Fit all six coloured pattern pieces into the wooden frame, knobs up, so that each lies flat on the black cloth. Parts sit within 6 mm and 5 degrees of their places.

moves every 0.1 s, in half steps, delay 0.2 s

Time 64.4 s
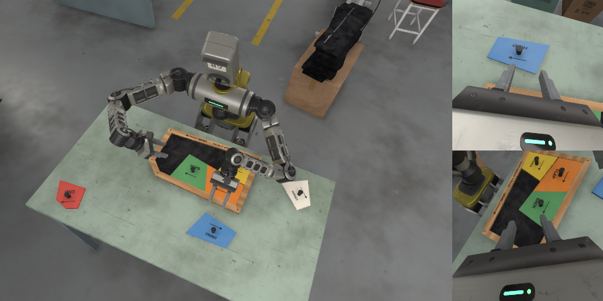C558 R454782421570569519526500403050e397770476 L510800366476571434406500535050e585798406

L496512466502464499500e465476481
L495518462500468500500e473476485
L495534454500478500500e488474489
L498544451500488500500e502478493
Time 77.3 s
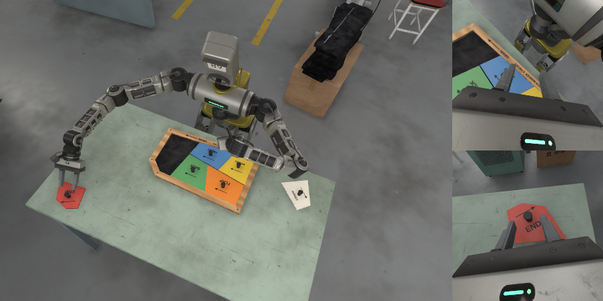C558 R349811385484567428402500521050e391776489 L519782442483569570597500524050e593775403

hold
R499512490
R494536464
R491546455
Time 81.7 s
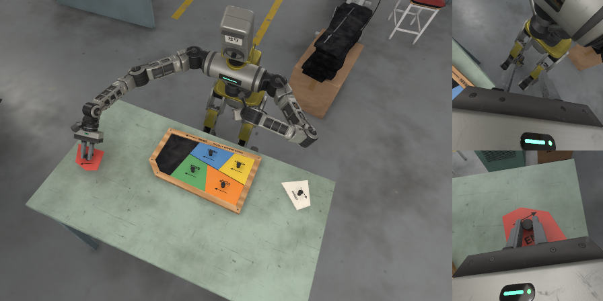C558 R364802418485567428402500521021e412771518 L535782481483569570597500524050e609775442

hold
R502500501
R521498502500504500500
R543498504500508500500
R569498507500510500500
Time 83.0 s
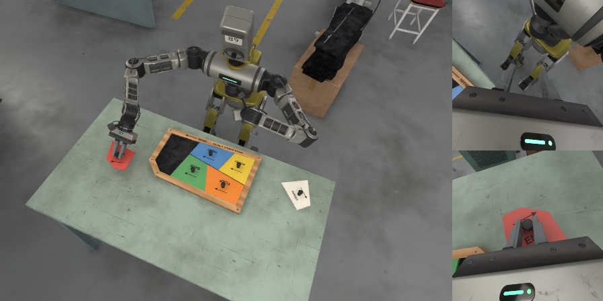C558 R403801422469567433409500542021e407770529 L535782481483569570597500524050e609775442

R598500509500516500500
R598500509500516500500e521490450
R598502509500516500500
R596508510500516500500
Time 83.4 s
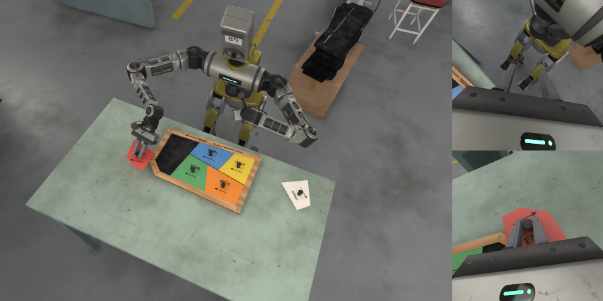C558 R424801424461567437415500553021e411769519 L535782481483569570597500524050e609775442

R590520509499514498500
R571534507501512498500
R549544505502508499500
R528540502
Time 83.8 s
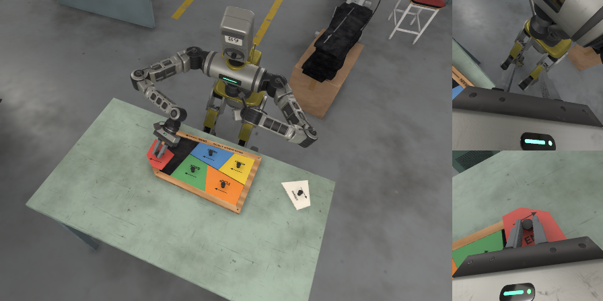C558 R445804426454567441422501562021e419771507 L535782481483569570597500524050e609775442

R511528501
R502514501500500500500
R500504500
hold
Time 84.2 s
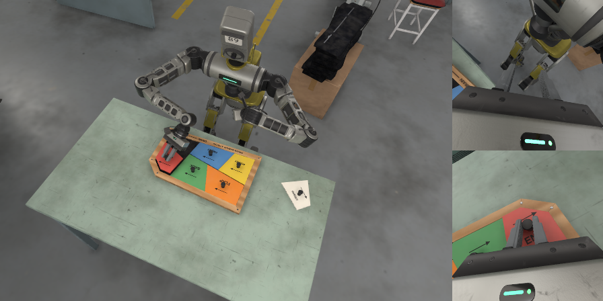C558 R450812427452567443423500564021e421774505 L535782481483569570597500524050e609775442

hold
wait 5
R498500499
R498504499500502500500
R499510498
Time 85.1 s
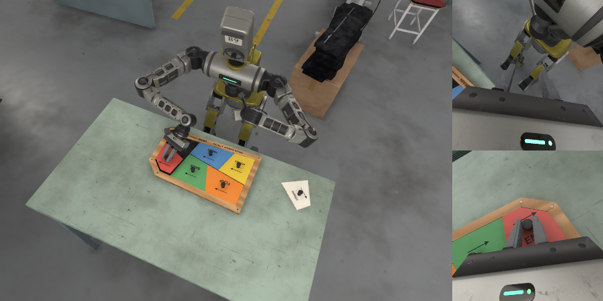C558 R449812426452567443423500564021e421774505 L535782481483569570597500524050e609775442

R499512498
R497510497
R496506495
R497504497
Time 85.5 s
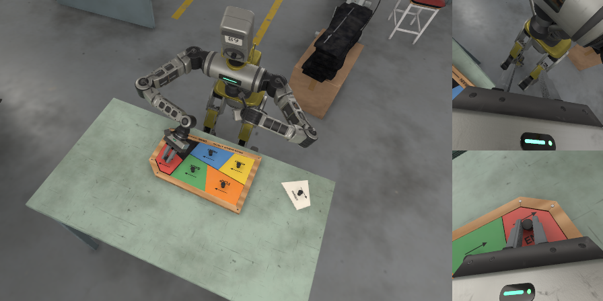C558 R449814426452567444424500565021e421775504 L535782481483569570597500524050e609775442

R499502498
hold
hold
R500500500500500500529
hold
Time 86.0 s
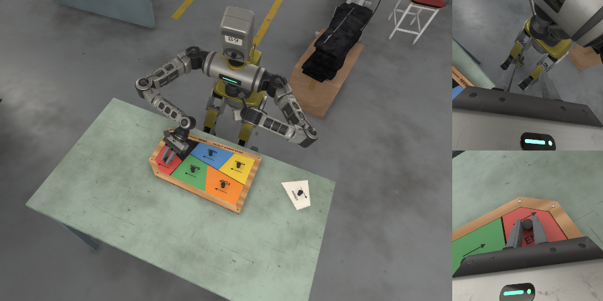C558 R449815425452567444424500565021e421776504 L535782481483569570597500524050e609775442

hold
hold
R506492505 L499500496500496500500
R515476516 L499500490500488500500
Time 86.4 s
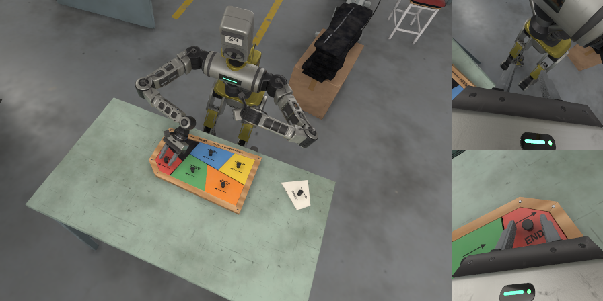C558 R449815425452567444424500565050e421776504 L535782481483569570597500524050e609775442

R528456532 L497502482500478500500
R537438548e498462499 L497504474500470500500
R522432554 L497504468500464500500
R485438556500500500500e469448538 L496502466500462500500
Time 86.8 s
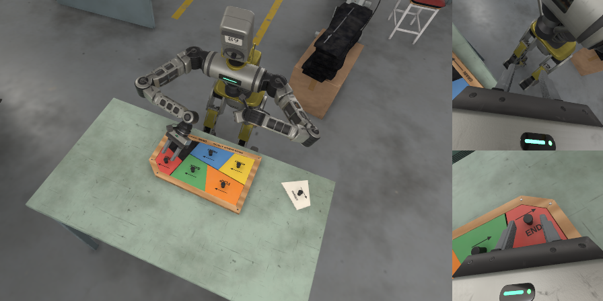C558 R454806432452567443424500565050e421771504 L534782477472569567592500538050e614775445

R448450557e452456566 L496502466500464500500
R426458553 L498504465501464502500
R416466549 L500504465501462502500
R414470550 L502504464500462500500
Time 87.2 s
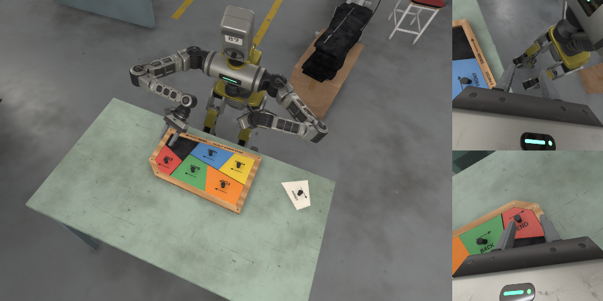C558 R445794444452567443424500565050e413763516 L534783470455569557578500563050e624774451

R412472550 L502504464500464500500
R412474550 L504504463500464500500
R411478551 L506504463500464500500
R411480551 L508504462500462500500
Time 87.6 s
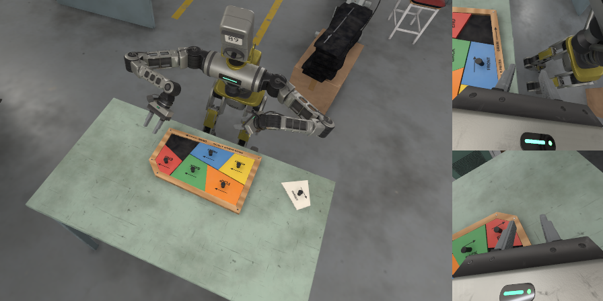C558 R426788455452567443424500565050e404763539 L535784462440569542557500582050e632773457

R414484550 L510504462500462500500
R420488546 L512504463500464500500
R436490537 L512506463500464500500
R457494525 L514506461500464500500
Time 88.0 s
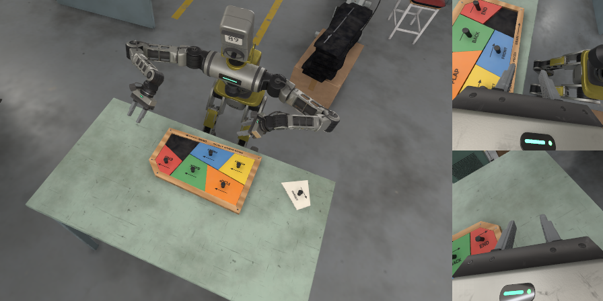C558 R407784466452567443424500565050e403765560 L537785454431568523532500595050e638771464

R479496512 L516506462500464500500
R493500504 L518506462500462500500
R498500501 L518506462500462500500
L519508463500464500500
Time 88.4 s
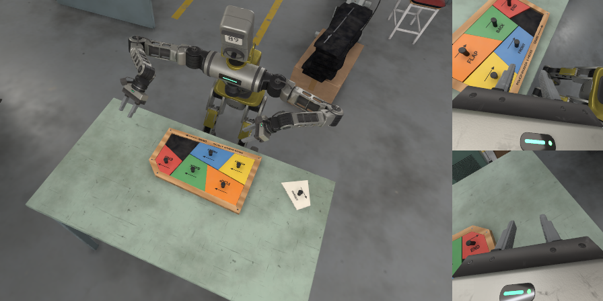C558 R401783469452567443424500565050e404765566 L540786445427568503504499600050e643769471

L521508465500464500500
L525508464498462501500
L525508464498462501500
L525508466500464500500
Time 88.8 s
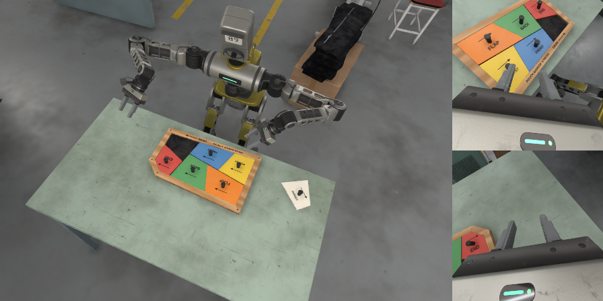C558 R401783469452567443424500565050e404765566 L545788437429568482475500597050e647767477

L527508465500464500500
L529508465500464500500
L532508466500462500500
L534508465500462500500
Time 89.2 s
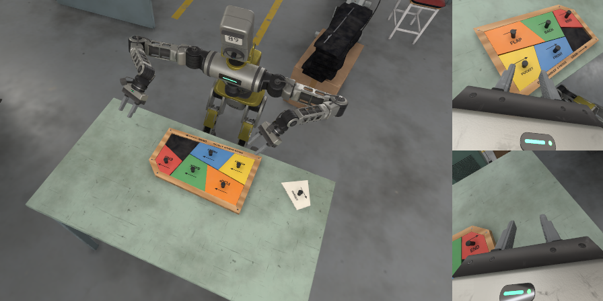C558 R401783469452567443424500565050e404765566 L551790429436568463450500587050e649765482

L534508467500464500500
L535510469500464500500
L535510471500462500500
L537510471500462500500
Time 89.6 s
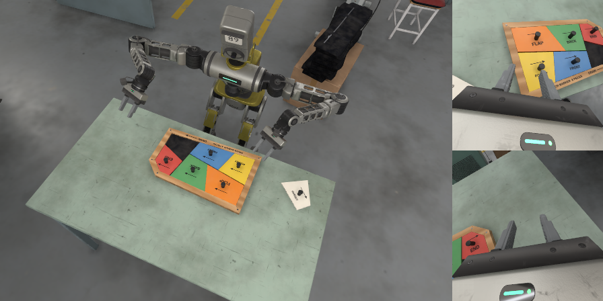C558 R401783469452567443424500565050e404765566 L558792422449568447428500569050e650764484

L540510472500462500500
L540510474500462500500
L540510474500464500500
L541512476500464500500
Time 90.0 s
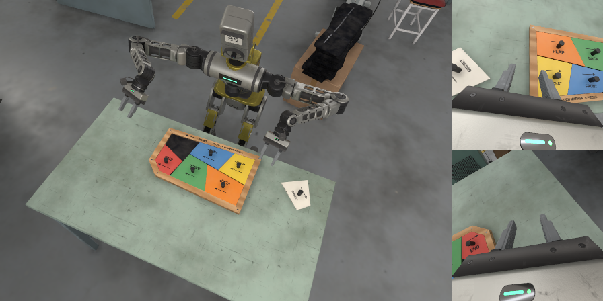C558 R401783469452567443424500565050e404765566 L567794416466568435411500545050e649764484

L543512477500462500500
L546512478500462500500
L546512478499462498500
L546512480499464498500
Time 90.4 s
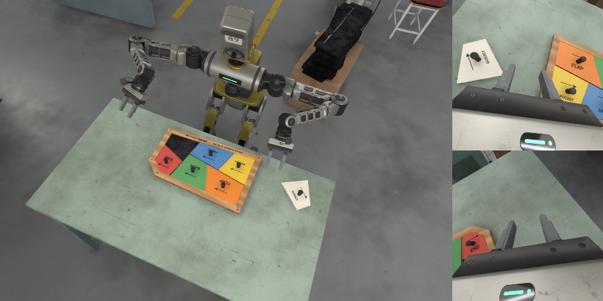C558 R401783469452567443424500565050e404765566 L576796410486568428402499519050e649765482

L547512482500464500500
L547512484500462500500
L550512486500462500500
L550512486498464499500
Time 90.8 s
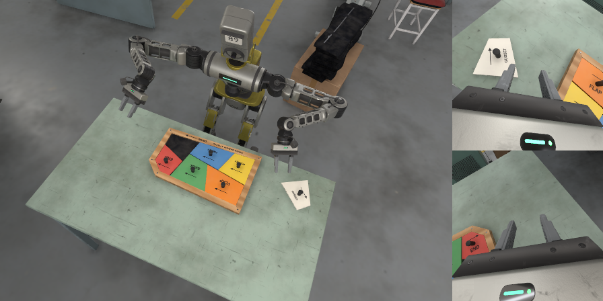C558 R401783469452567443424500565050e404765566 L587799406507568427400500490050e647767479

L551512488498464499500
L551514489500462500500
L549524482500468500500
L544542466500480500500
